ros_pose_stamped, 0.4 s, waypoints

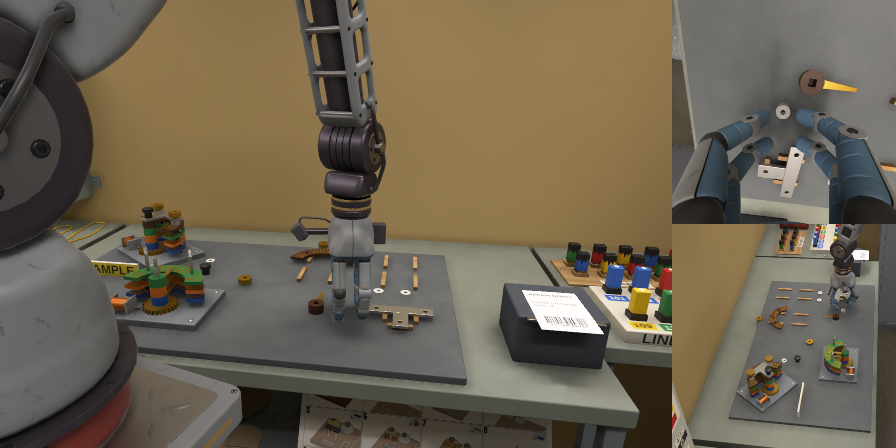R 698 -73 41, -1 0 -100, 90 43 -1, 27, tips 18 -22 147, 18 21 147, -18 21 146, -18 -21 146. Base. Camera 84 -312 388, 87 38 -31, 40 -92 1
pose: {position: {x: 0.6979, y: -0.0729, z: 0.0412}, orientation: {x: -0.533, y: -0.846, z: 0.004, w: 0.004}}
gripper: {position: 0.0270}
thumb: {thumb_x: 0.0180, thumb_y: -0.0217, thumb_z: 0.1468}
index: {index_x: 0.0184, index_y: 0.0213, index_z: 0.1465}
middle: {middle_x: -0.0184, middle_y: 0.0212, middle_z: 0.1464}
ring: {ring_x: -0.0184, ring_y: -0.0213, ring_z: 0.1464}
base: {forward: 0.0000, left: 0.0000, turn_left: 0.000}

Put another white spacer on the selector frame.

pose: {position: {x: 0.6983, y: -0.0730, z: 0.0268}, orientation: {x: -0.533, y: -0.846, z: 0.004, w: 0.003}}
gripper: {position: 0.0268}
index: {index_x: 0.0184, index_y: 0.0216, index_z: 0.1466}
middle: {middle_x: -0.0184, middle_y: 0.0215, middle_z: 0.1464}
ring: {ring_x: -0.0184, ring_y: -0.0216, ring_z: 0.1463}
base: {forward: 0.0000, left: -0.0003, turn_left: 0.001}
